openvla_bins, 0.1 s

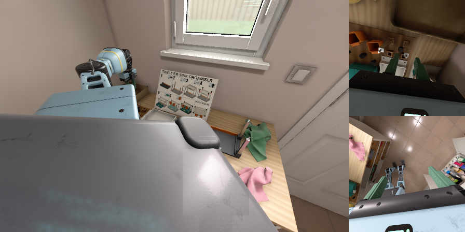R 346 276 -121, 0 74 67, 31 64 -70, 110. L -295 -193 809, 1 75 67, 43 -60 67, 40. Base. Head 72 42. Camera 583, 0 -75 -67

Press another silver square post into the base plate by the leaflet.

128 128 128 128 128 128 255 128 128 128 128 128 128 94 128 128 128 128 128
